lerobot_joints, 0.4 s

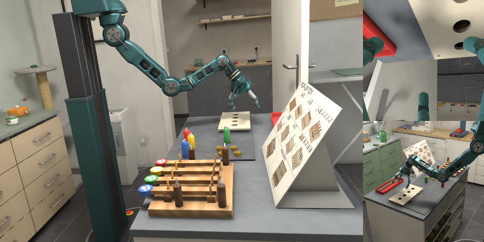R joints -5 35 82 -10 -80 -115, 658 92 114, 26 45 -85, -65 74 19, 121, tips 0 -68 152, 60 34 153, -59 34 153. Torso joints 679. Base. Camera 540 -1375 466, -14 95 -28, 99 12 -10
{"j1.pos": -4.8, "j2.pos": 35.2, "j3.pos": 82.4, "j4.pos": -10.3, "j5.pos": -79.9, "j6.pos": -114.7, "grip.pos": 82, "thumb_x.pos": 0.0, "thumb_y.pos": -68.3, "thumb_z.pos": 152.4, "index_x.pos": 59.6, "index_y.pos": 34.4, "index_z.pos": 152.8, "middle_x.pos": -59.4, "middle_y.pos": 34.3, "middle_z.pos": 152.8, "t1.pos": 678.7, "forward.pos": 0.0, "left.pos": 0.0, "turn_left.pos": 0.0}

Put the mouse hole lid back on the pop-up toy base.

{"j1.pos": -13.0, "j2.pos": 38.2, "j3.pos": 69.9, "j4.pos": -12.3, "j5.pos": -70.1, "j6.pos": -156.9, "grip.pos": 82, "thumb_x.pos": 0.0, "thumb_y.pos": -68.5, "thumb_z.pos": 152.3, "index_x.pos": 59.9, "index_y.pos": 34.4, "index_z.pos": 152.7, "middle_x.pos": -59.8, "middle_y.pos": 34.3, "middle_z.pos": 152.8, "t1.pos": 678.7, "forward.pos": 0.1, "left.pos": 0.0, "turn_left.pos": 0.0}
